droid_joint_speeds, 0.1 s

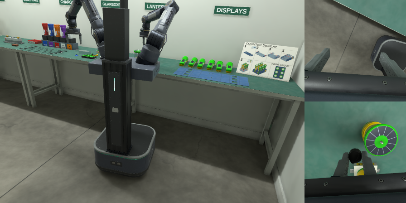R joints -4 50 35 85 -47 71 -120, 493 -19 963, 0 -1 -100, 9 100 -1, 27. L joints 41 20 -18 87 -5 58 -46, 296 600 963, 0 0 -100, 17 -99 0, 108. Torso joints 528. Base. Camera -1320 -473 1266, 89 18 -43, 22 -97 5

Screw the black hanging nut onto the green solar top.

[-0.22, 0.35, 0.18, -0.28, -0.17, 0.12, -0.93, 0.84, -0.01, -0.01, 0.00, 0.01, -0.01, 0.00, 0.01, 0.02, 0.000, 0.000, 0.000, 0.00]
